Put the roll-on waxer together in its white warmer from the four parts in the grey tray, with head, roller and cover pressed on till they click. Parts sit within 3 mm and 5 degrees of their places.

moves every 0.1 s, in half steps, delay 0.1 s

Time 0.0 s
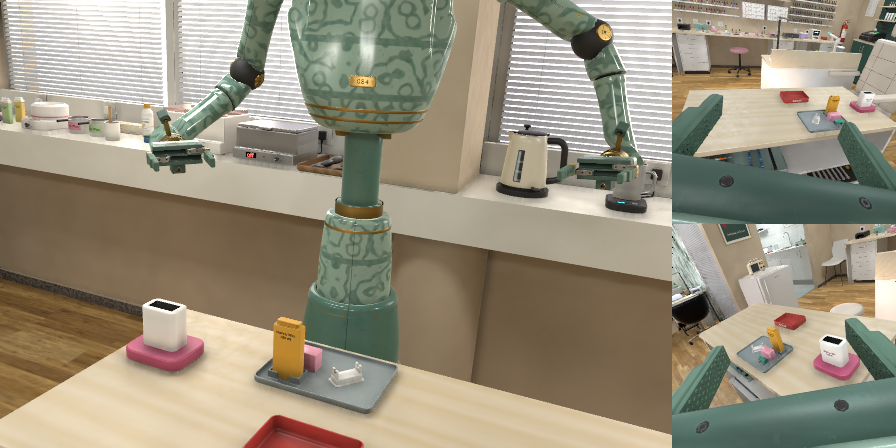C516 R422564568541507409409505459110e442517658 L633555548433506426427512567110e649485610

hold
B501497500
B503488500
B505477500
B507467500
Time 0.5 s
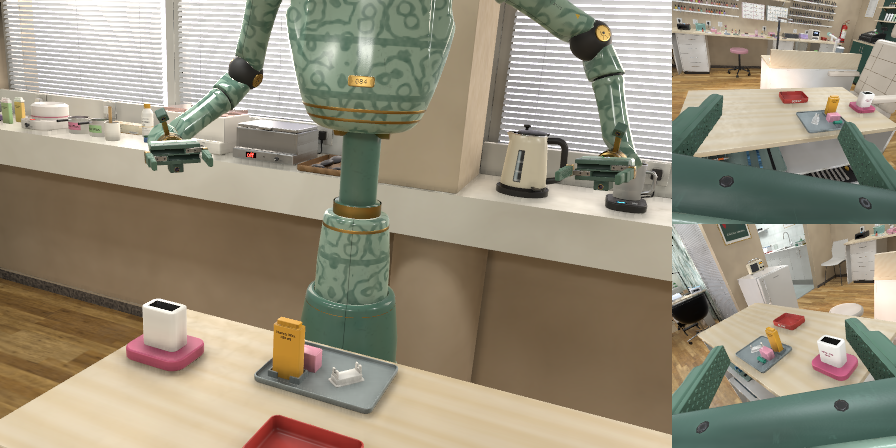C516 R420564567541507409409504460110e440517657 L631555548433506426427512567110e647485609

B509459500
B511452500
B511450500
B511450499
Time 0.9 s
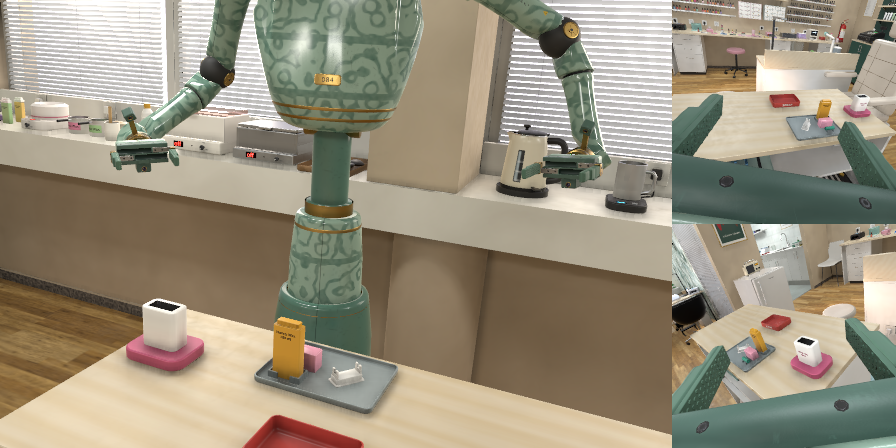C516 R399564566541507409409505460110e423517656 L610555546433506426427512567110e630485608

B510453499
B509458500
B508465500
B506475500
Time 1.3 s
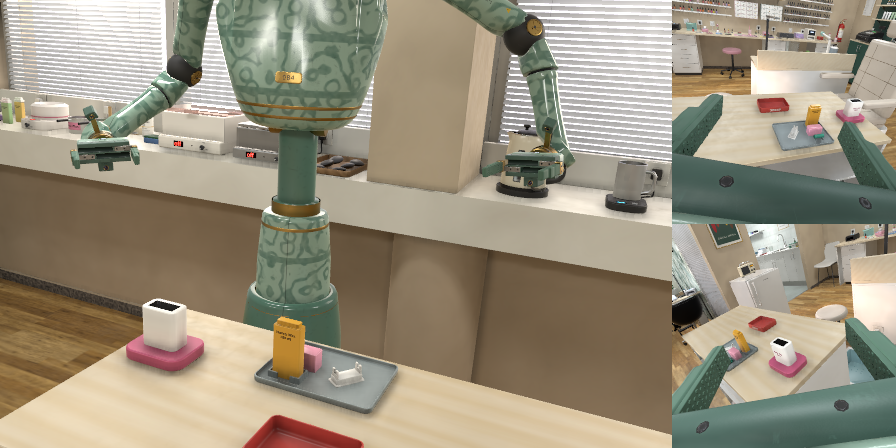C516 R379564564541507409409505460110e402517655 L590555545433506426427512567110e609485606

B503487500
hold
hold
hold
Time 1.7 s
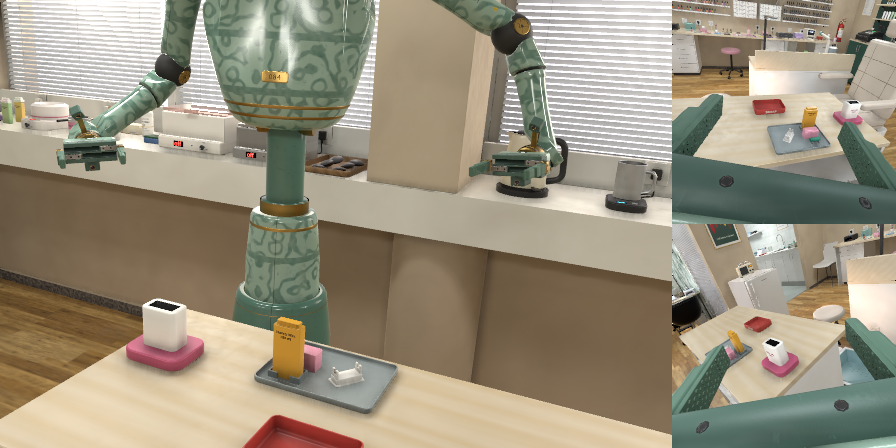C516 R374564564541507409409505460110e394517654 L585555544433506426427512567110e602485606

hold
hold
hold
hold
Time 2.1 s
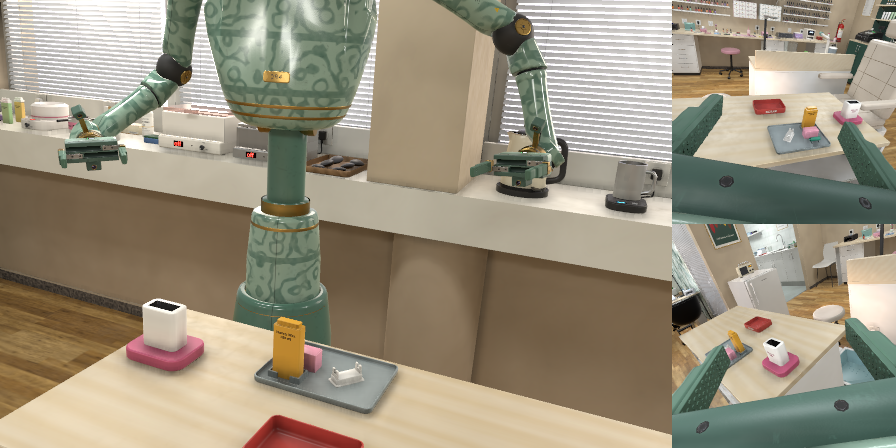C516 R374564564541507409409505460110e395517654 L585555544433506426427512567110e602485606

hold
hold
hold
R497502500 L497500500
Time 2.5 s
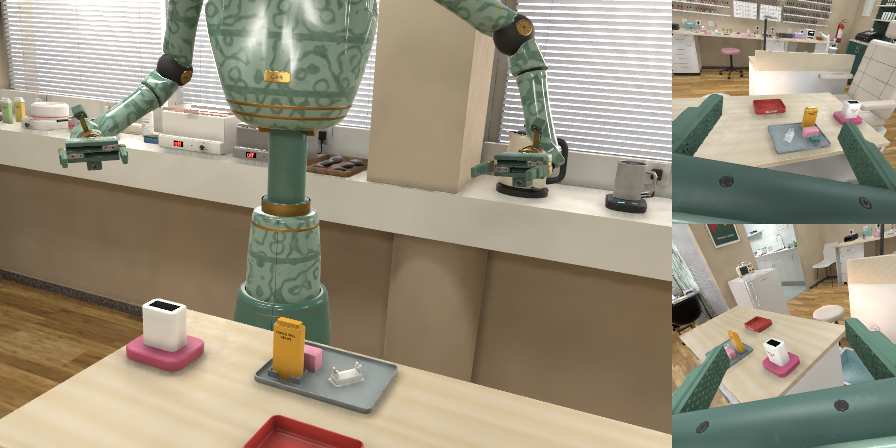C516 R375564564541507409409505460110e395517654 L585555544433506426427512567110e602485606

R500508500e494506502 L500508500e500508497
R500516500e490514506 L500518500e502516496
R500526500e490522506 L500526500e502524496
R500534500e491530505 L500534500e502532496
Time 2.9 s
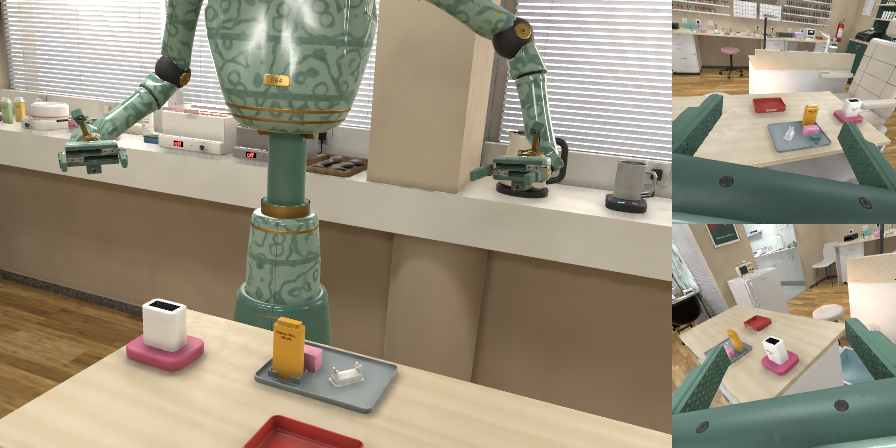C516 R374567564541507409409505460110e394519654 L585558544433506426427512567110e602487605

R500542500e491536502 L500542500e500542497
R500550500e490540498 L500548500e496550498
R500550500e492540497 L500550500e495550497
R500546500e493540498 L500548500e497548497
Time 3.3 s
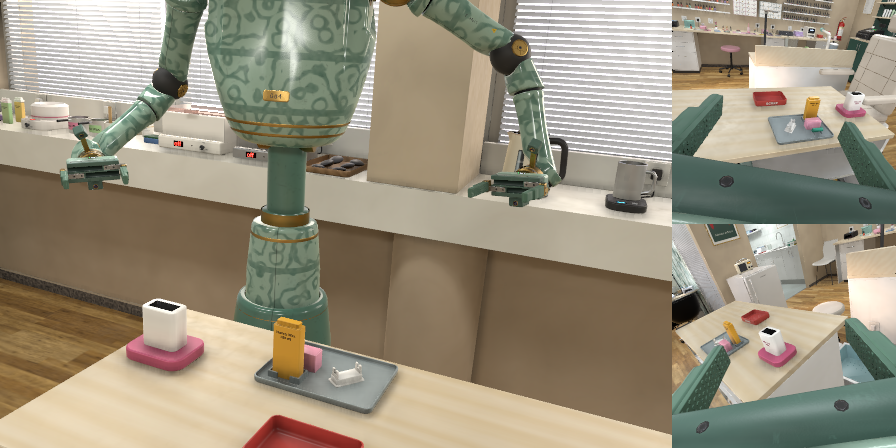C516 R374577564541507409409505460110e392526655 L585567544433506426427512567110e601496605

R500542500e494538502 L500542500e500542497
R498540501e496538501 L500540500e502538499
R498542501e496540501 L500540500e500540497
R500540500e497540503 L500538500e502538499
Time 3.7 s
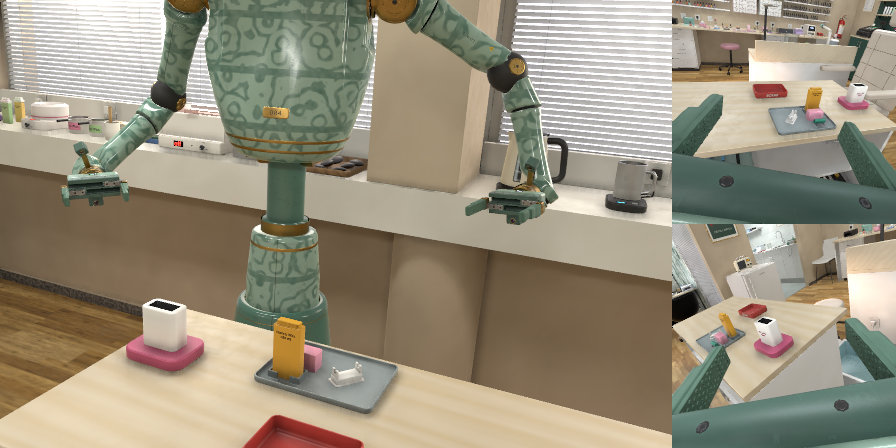C516 R374586564541507409409505460110e390535654 L585577544433506426427512567110e601506604

R500540500e497540503 L500540500e502540499
R500542500e497540500 L500542500e500542497
R500542500e497540500 L500542500e500540497
R500540500e496538501 L500542500e500540497
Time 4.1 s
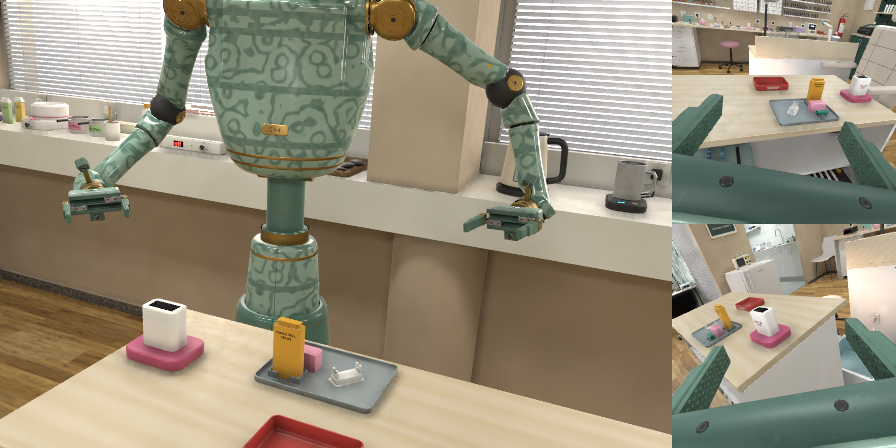C516 R374596564541507409409505460110e390544655 L585586544433506426427512567110e601515604

R500540500e497538503 L500540500e500540497
R500540500e497540500 L500540500e500540497
R500540500e498538501 L500538500e502538499
R500540500e497538500 L500540500e502538499
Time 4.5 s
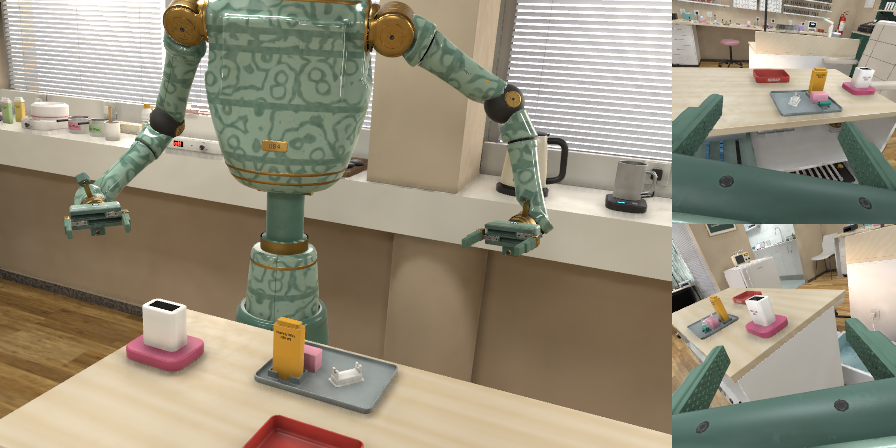C516 R374605564541507409409505460110e389552655 L585595544433506426427512567110e601524603

R500540500e497538500 L500542500e500540497
R500540500e497538500 L500540500e500540497
R500542500e497538500 L500540500e500540497
R500542500e497540500 L500542500e500540494
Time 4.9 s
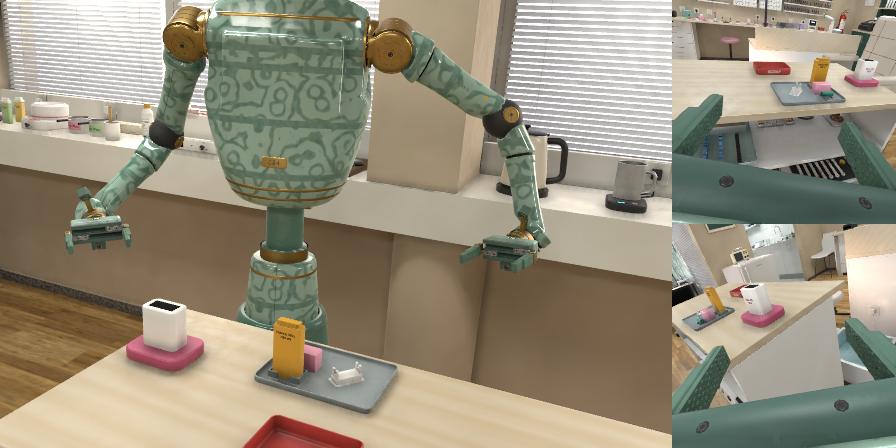C516 R374614564541507409409505460110e388561655 L585604544433506426427512567110e601533602

R500542500e497540500 L500542500e500540494
R500540500e497538500 L500540500e502540496
R500540500e497538500 L498542501e500540497
R500538500e498536501 L500538500e502536496
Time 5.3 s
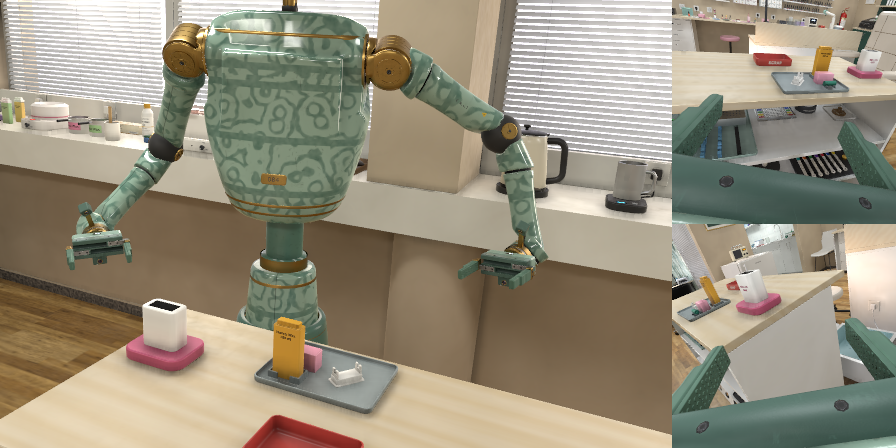C516 R374623564541507409409505460110e388569655 L585614544433506426427512567110e601542601

R498530501e498534507 L500530500e506526495
R498520501e498526507 L500520500e508518493
R500512500e497512503 L500512500e505510496
hold
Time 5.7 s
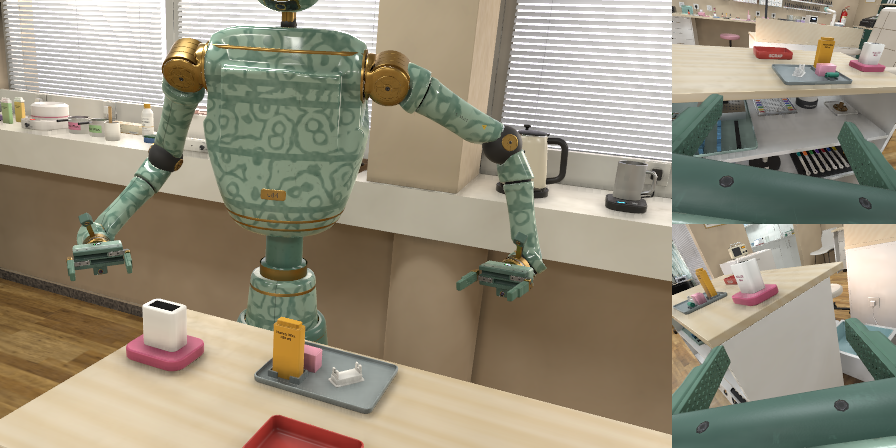C516 R374629564541507409409505460110e387576656 L585619544433506426427512567110e602548600

hold
hold
hold
L480496486504492499500
L459492472509482498495
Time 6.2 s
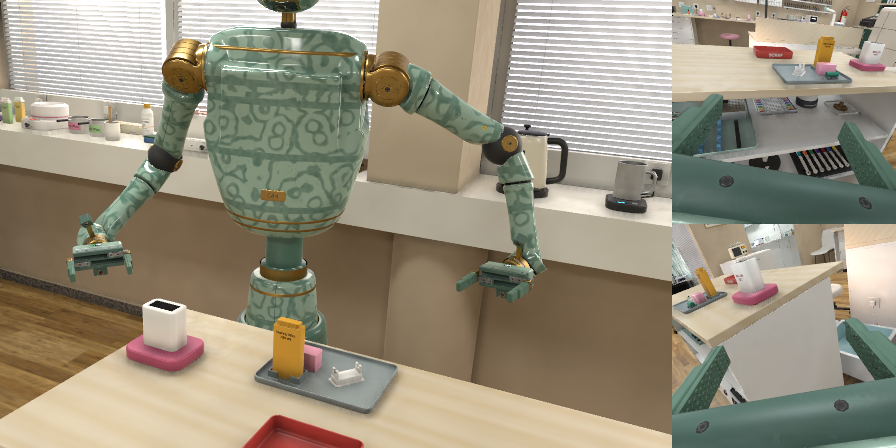C516 R374629564541507409409505460110e387577656 L585620544434507425426512566110e602548600

L439488460513476497500
L427486452516470497493
L420486450519468497500
L419484449519466497500
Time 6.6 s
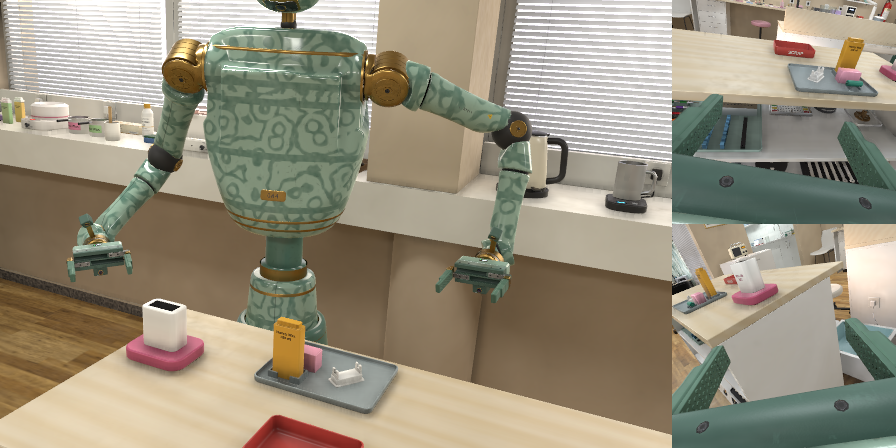C516 R374629564541507409409505460110e387577656 L571617534450516415414507551110e606539598

L419484449519466497500
L417484450519468497494
L417484450519468497500
L420482450517468496497
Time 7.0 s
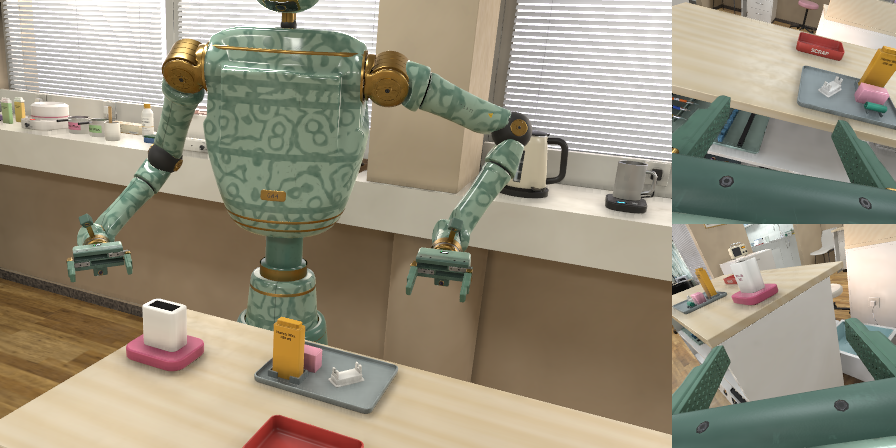C516 R374629564541507409409505460110e387577656 L553614522474529408404504529097e606539597

L417484450522474494500e465574490
L414484450524484495496e458572470
L409486450529498494500e457560450
L404488451533510492497e455546430
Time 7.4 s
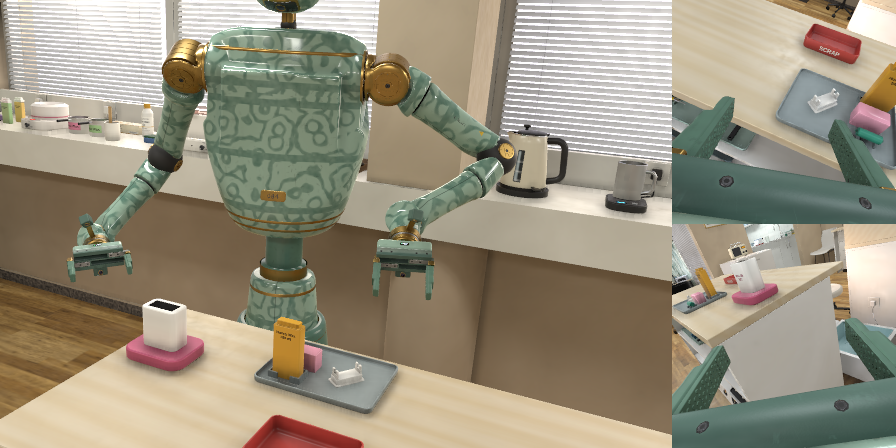C516 R374629564541507409409505460110e387577656 L535610511490545411401504513090e599554595

L404488454536516493500
L404486454536516493497
L403486455536516493500
L403484455536518493497
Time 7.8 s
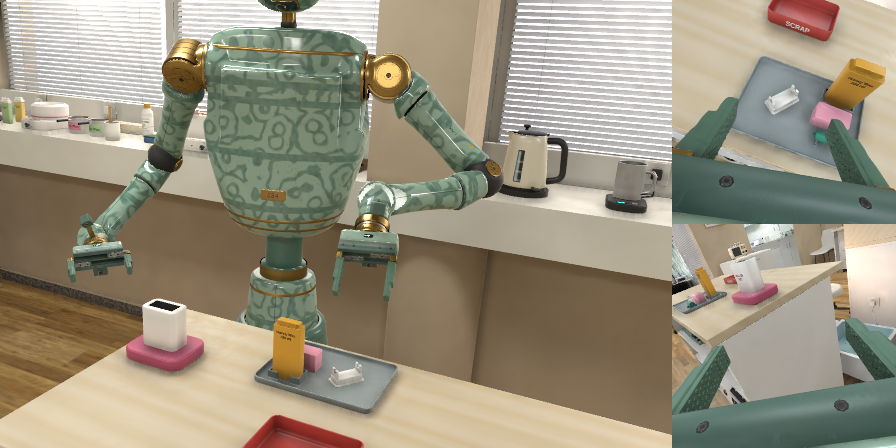C516 R374629564541507409409505460110e387577656 L514607500484566427403505525084e587564578

L405482455534516494500
L412484460533514495500
L430486468526512496500
L450488479519510497500
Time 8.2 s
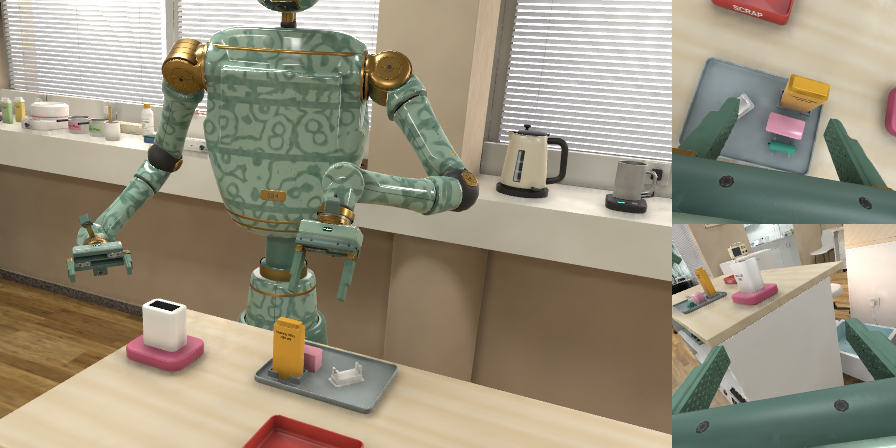C516 R374629564541507409409505460110e387577656 L494604491481583447407502537081e569568557

L475494490511504498500
hold
L500500500501500502500
hold
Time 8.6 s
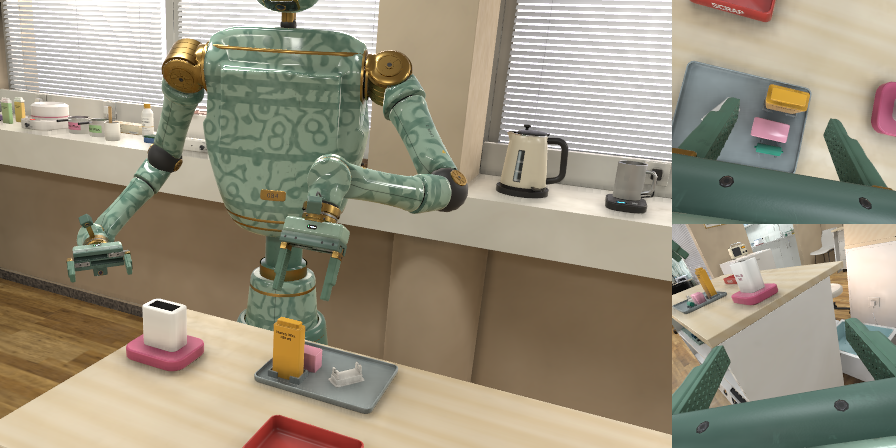C516 R374629564541507409409505460110e387577655 L489603489480587454408501540081e561566550

hold
L495518494498500501493
L490538488
L487546485499502498494
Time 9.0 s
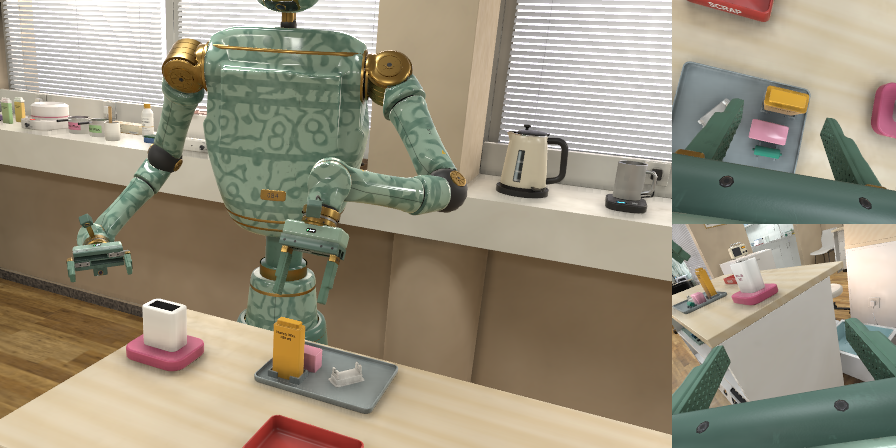C516 R374629564541507409409505460110e387577655 L488606488479586454409500540074e561566551

L488542484
L491538484
L491534484
L494526487
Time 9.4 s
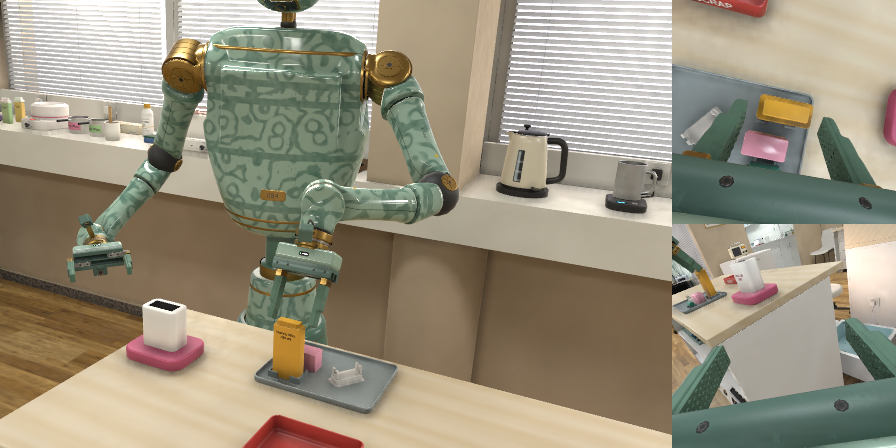C516 R374629564541507409409505460110e387577655 L486615484480586454409500541068e557569551

L495516491
L499508496
L499504498
hold
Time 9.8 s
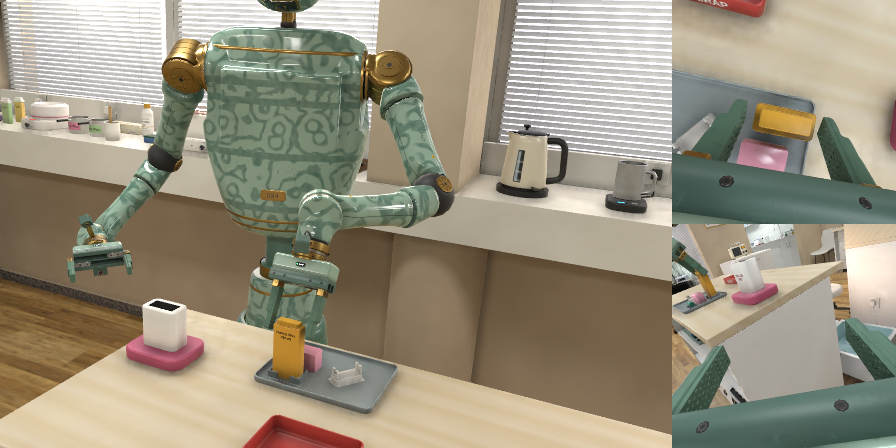C516 R374629564541507409409505460110e387577656 L485618482480586454409500541068e555569550

hold
L501498502500500500493
hold
L502500499500500500493
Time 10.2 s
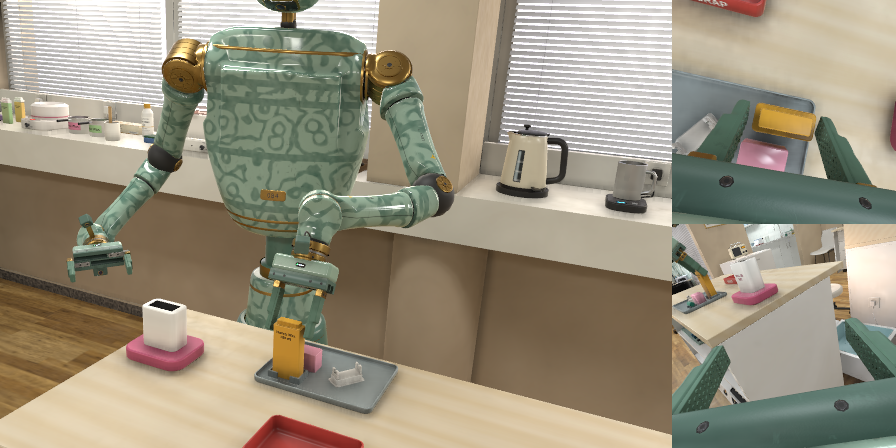C516 R374629564541507409409505460110e387577655 L485618482480586454409500541061e554569550

hold
L500500500500500500493
hold
L500498500500500500493
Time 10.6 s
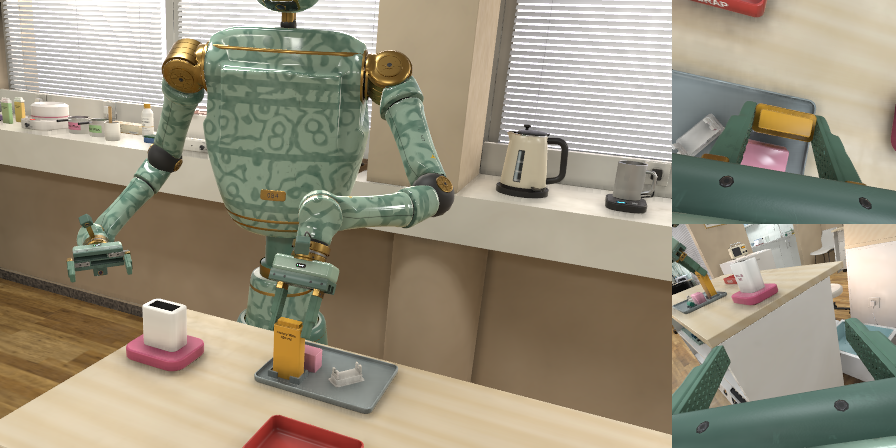C516 R374629564541507409409505460110e387577655 L485618482480586454409501541051e554569550

hold
L500494500
L500476503498500501504
L498452501e505494496
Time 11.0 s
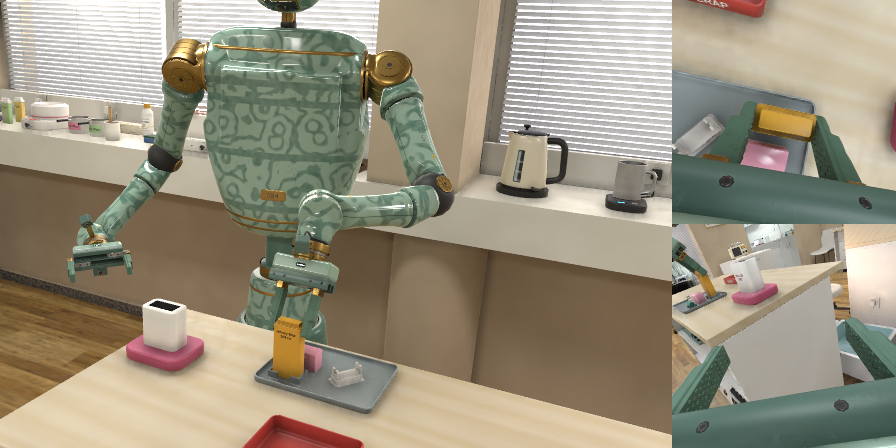C516 R374629564541507409409505460110e387577655 L485618482480586454409500541051e554569550

L491428505501500502500e499490487
L479418510
L455424518
L433434526500498500500
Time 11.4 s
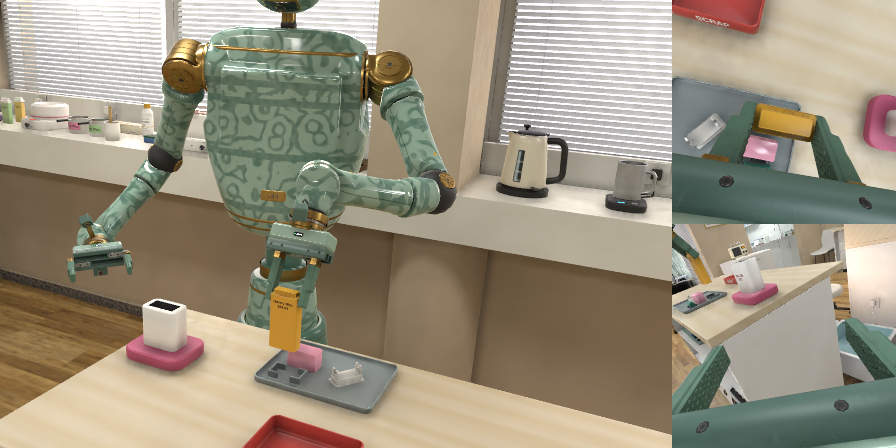C516 R374629564541507409409505460110e387577656 L482602483479586454409500541051e555567548

L418448534
L414458538
L411468540
L408474540500500500500e414502495
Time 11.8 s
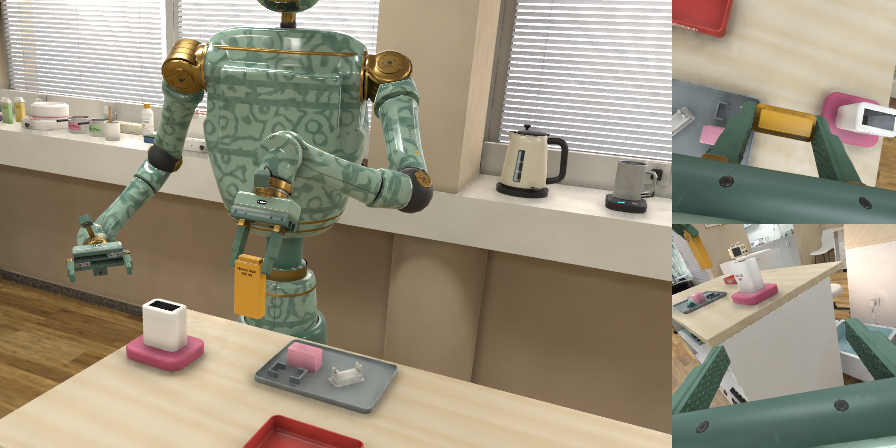C516 R374629564541507409409505460110e387577656 L464592491479586454408500540051e542566543

L408482540e412502502
L408486540
L411492540
L420496535
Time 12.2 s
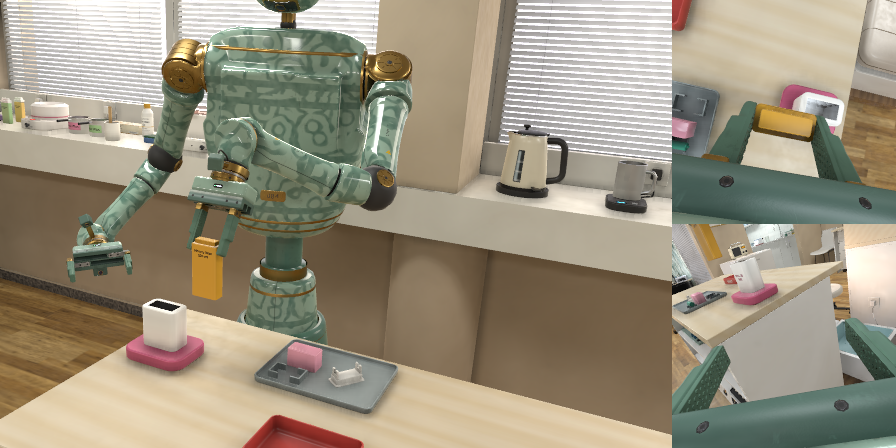C516 R374629564541507409409505460110e387577656 L444588499480586454408500540051e523565542

L436498529
L453498522498498501500
L475498511
L493498504500500500500
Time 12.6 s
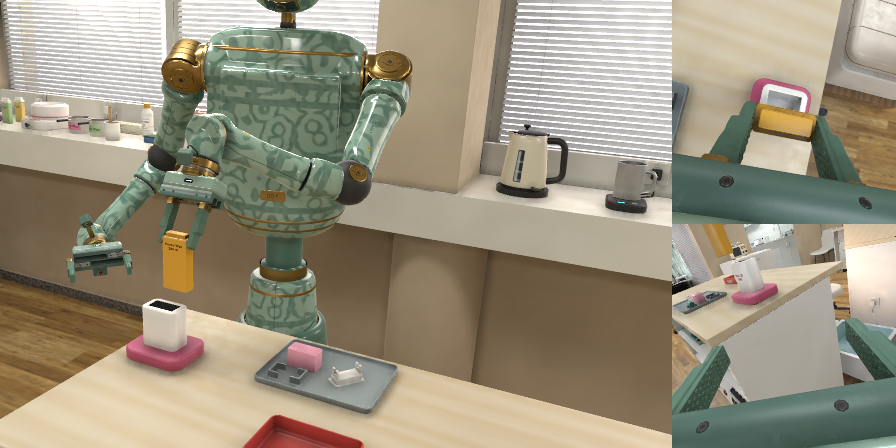C516 R374629564541507409409505460110e387577656 L431588505480586453408500539051e510564544

hold
hold
hold
L495500488
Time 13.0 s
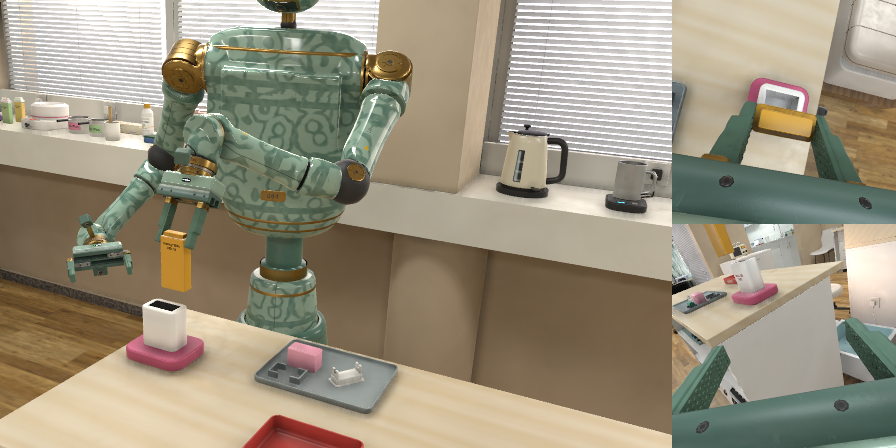C516 R374629564541507409409505460110e387577656 L431588505480586453408500539051e509563544

L489502475500502500500
L485508471
L486512472500502500500
L491514481
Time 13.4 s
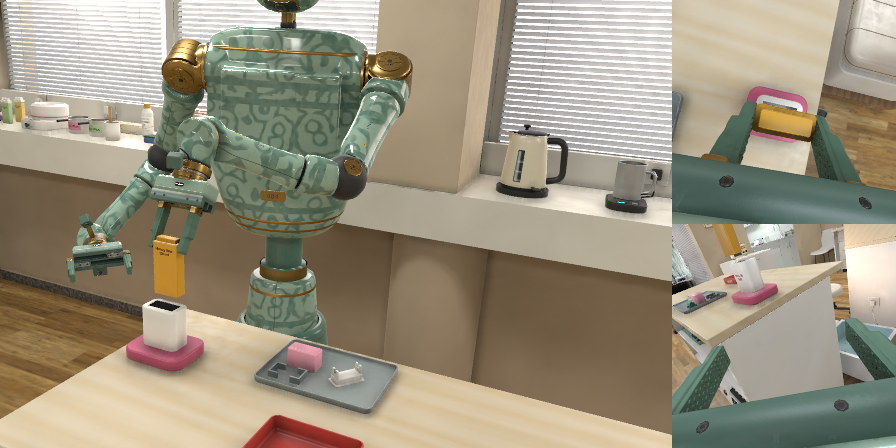C516 R374629564541507409409505460110e387577656 L428590499480586454408500540051e508561543

L495516488
L498516494
L499516498
L501518502
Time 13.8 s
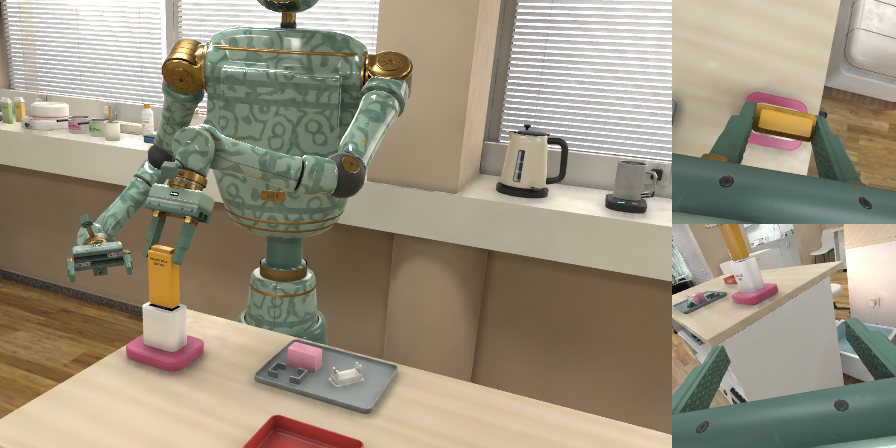C516 R374629564541507409409505460110e387577656 L427594497480586454409500541051e507560542

L501522502
L501532502
L501542502
L500548500
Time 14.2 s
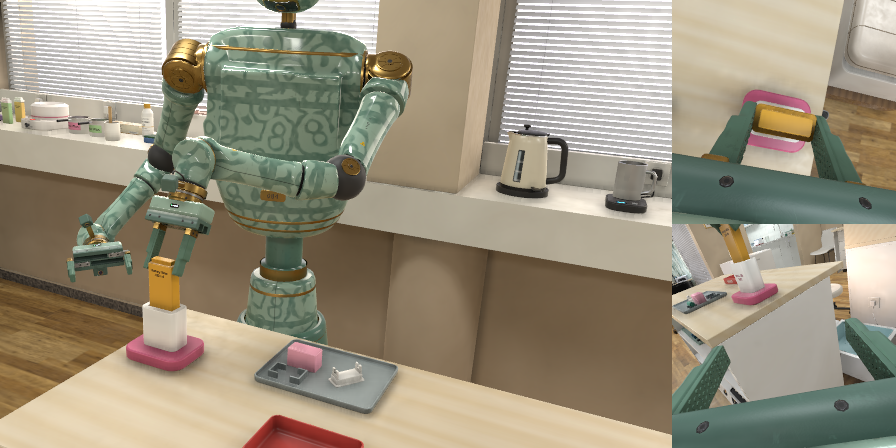C516 R374629564541507409409505460110e387577656 L427600497480586454409500541051e507561543

L500548500
L501540502
L501530502
L501520502
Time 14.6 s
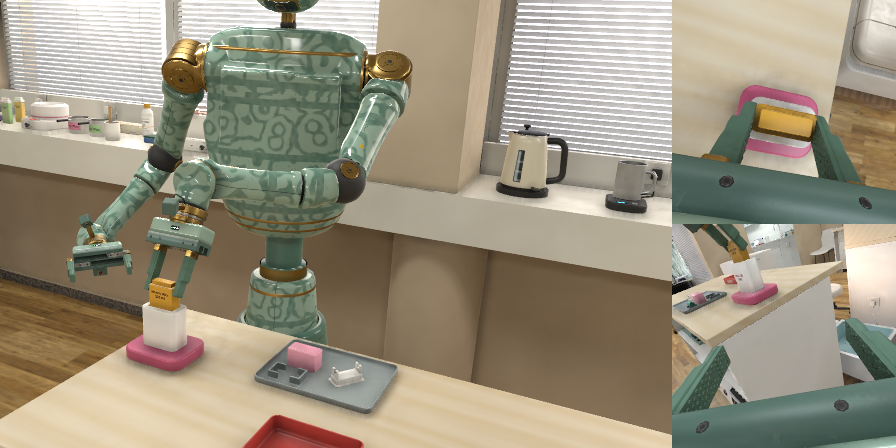C516 R374629564541507409409505460110e387577656 L427610497480586454409500541051e507563545

L501512502
hold
hold
hold
L500504500501500502517
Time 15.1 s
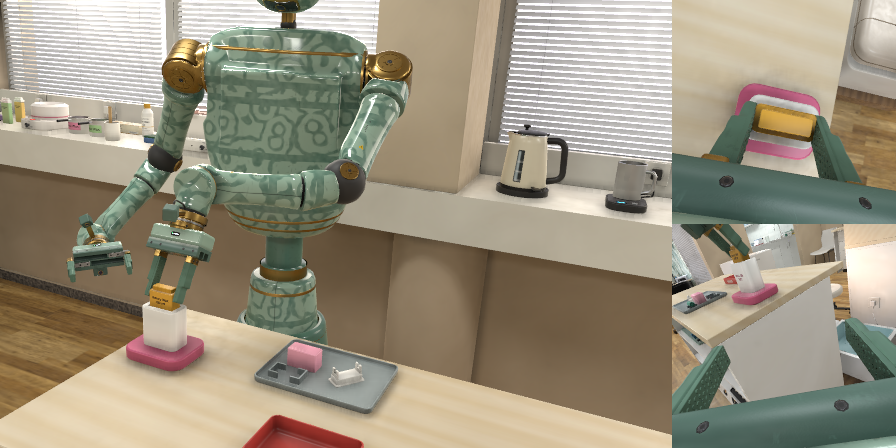C516 R374629564541507409409505460110e387577656 L427612497480586454409500541051e507564545

hold
hold
L500498500500500500500
L504486507500498500500
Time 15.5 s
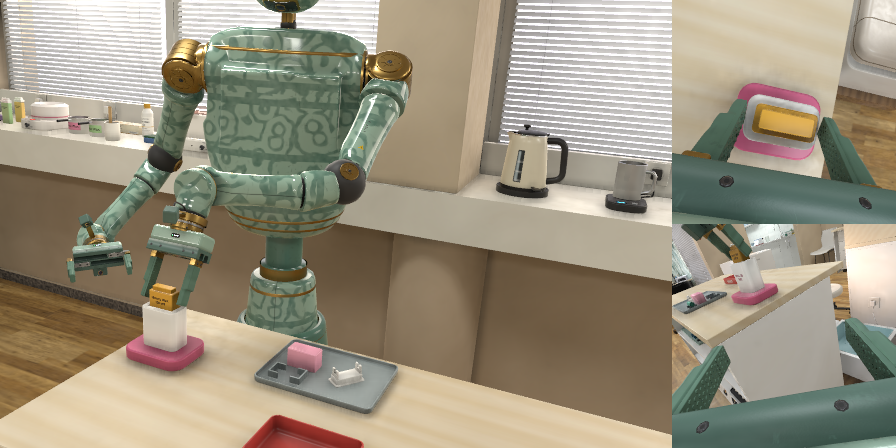C516 R374629564541507409409505460110e387577656 L427612497479586454409500541068e507564545

L509464519500496500500
L525452526500486500500
L548450525500474500503
L574470512502468499500
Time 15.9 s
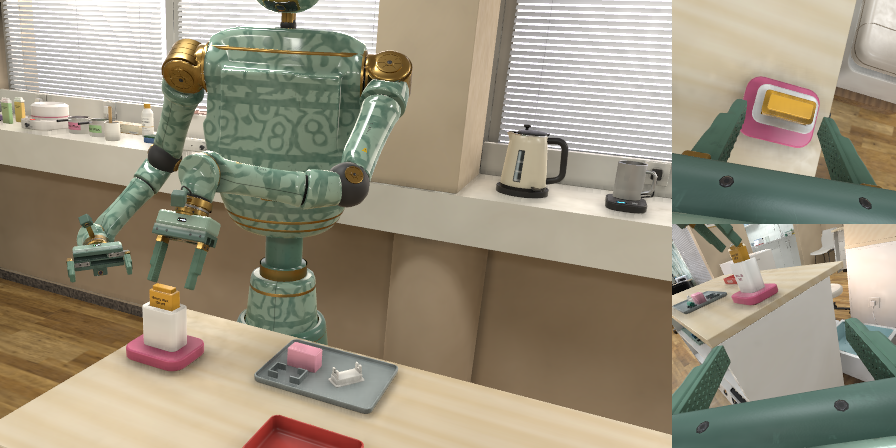C516 R374629564541507409409505460110e387577656 L431605501482586453406499534068e510565546

L594502492502466499500
L605526478500466500500
L608534472500468500500
L608534475502468499503
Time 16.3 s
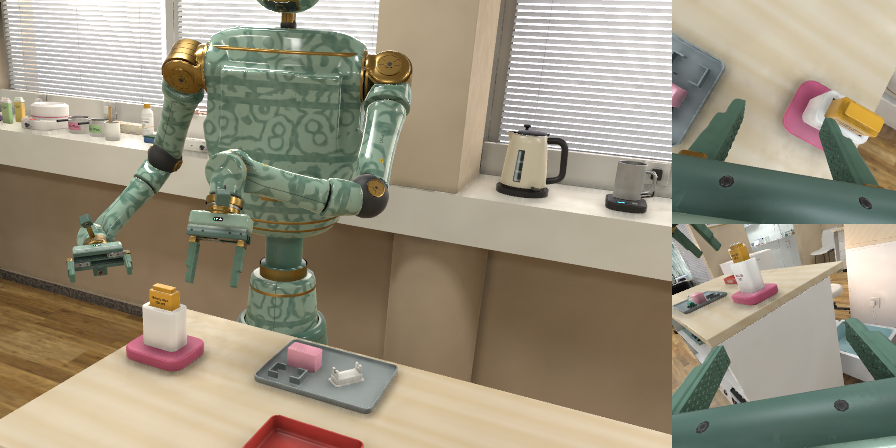C516 R374629564541507409409505460110e387577656 L451606499494586450401499510071e520571549

L608534475500468497500e558520521
L605534475499470498500
L604536476500470500500
L604534476500470500503
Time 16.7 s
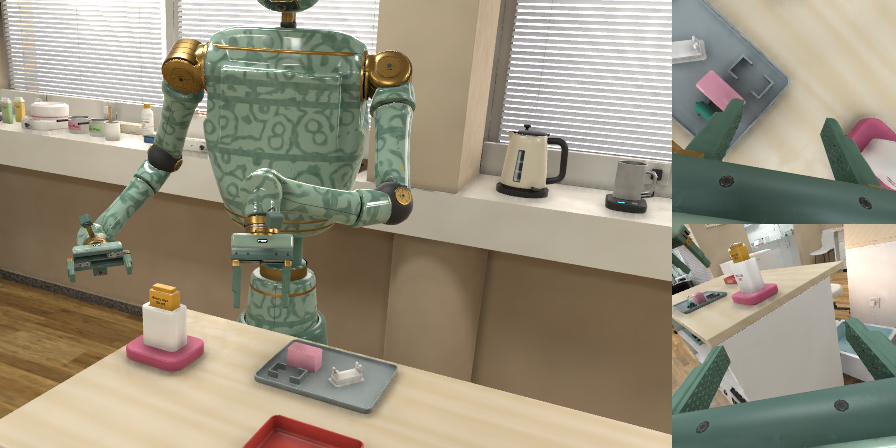C516 R374629564541507409409505460110e387577655 L475613494506587450401499487074e534575552

L605534478500470500500
L602534477500470500500
L599532477502470499500
L586526481500474497500
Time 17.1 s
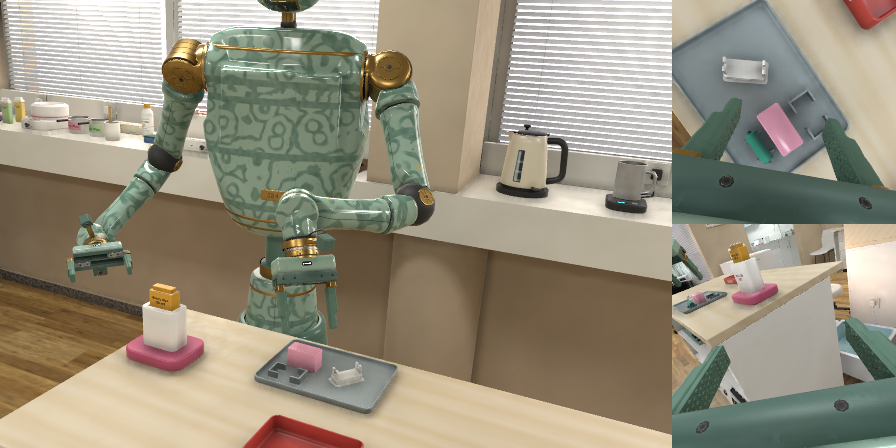C516 R374629564541507409409505460110e387577655 L497621489517587453407499464077e546576556

L565520486500482500500
L540512492500488500500
L517506498
L503500500
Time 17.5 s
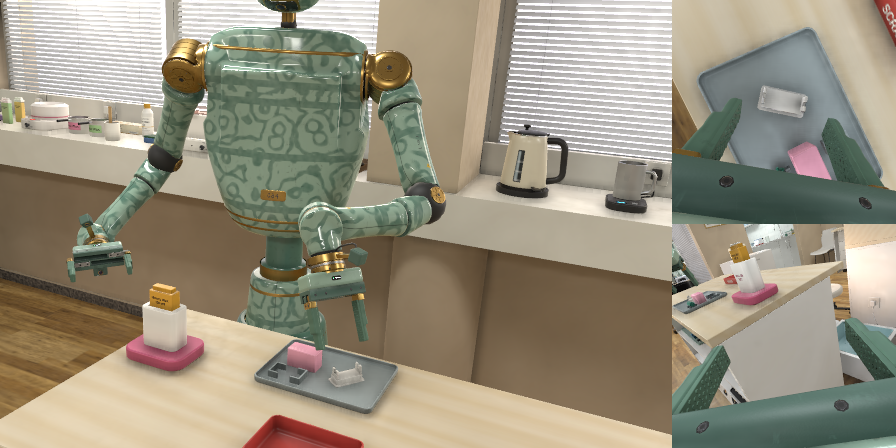C516 R374629564541507409409505460110e387577655 L509625486523587456412500453077e552575557

hold
hold
hold
L502522490500500500490
L507546481
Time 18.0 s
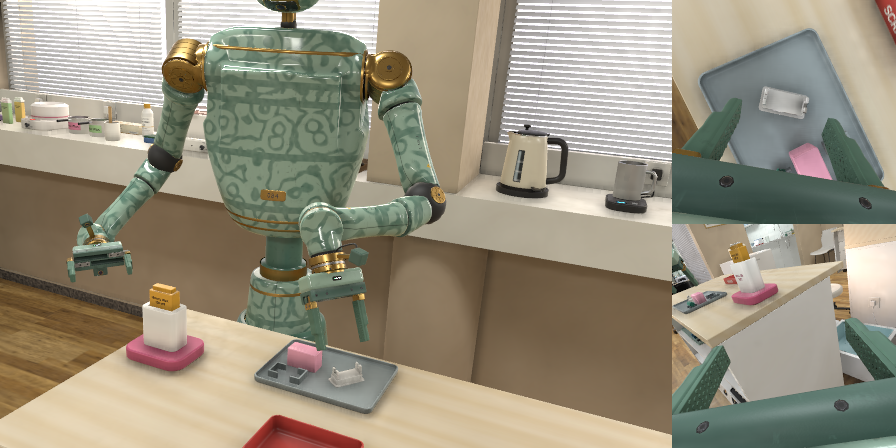C516 R374629564541507409409505460110e387577655 L510626486523587456412500453076e552575557

L510546478
L511536482
L508526488
L505516490
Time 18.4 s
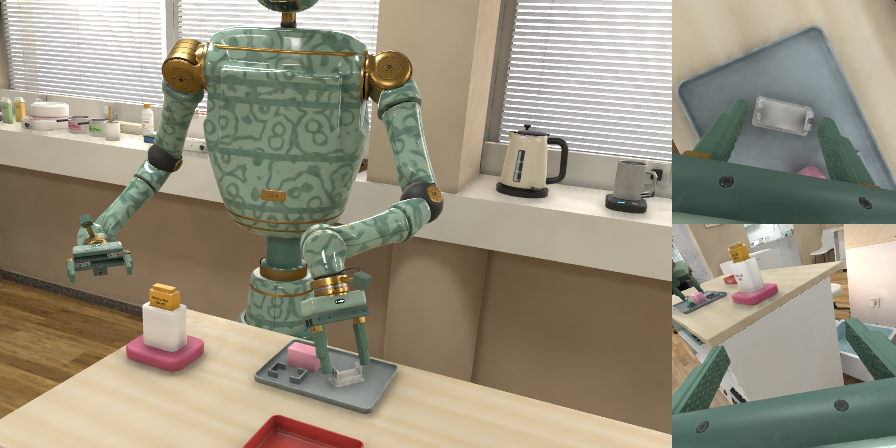C516 R374629564541507409409505460110e387577656 L512635482524587457412500453067e550575555

L503510495
hold
hold
L500500500500500500460
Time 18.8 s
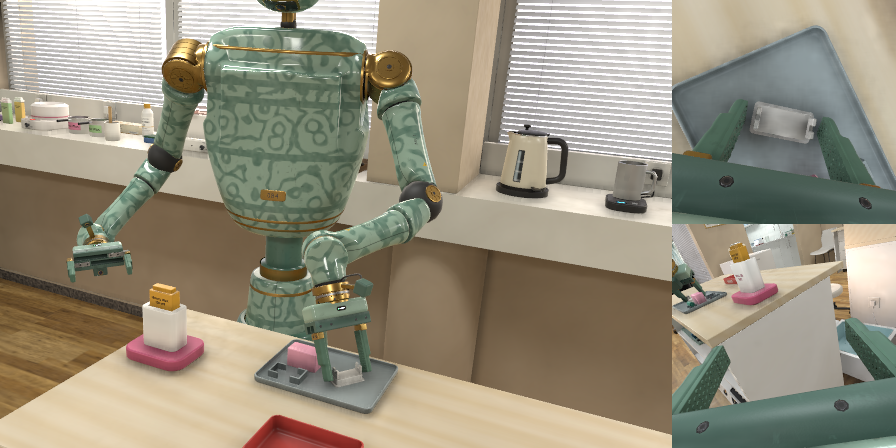C516 R374629564541507409409505460110e387577656 L512637481523587456412500453067e550574554

L500500500500500500460
L500500500498500501460
L500498500498500501490
L501496502500500500490
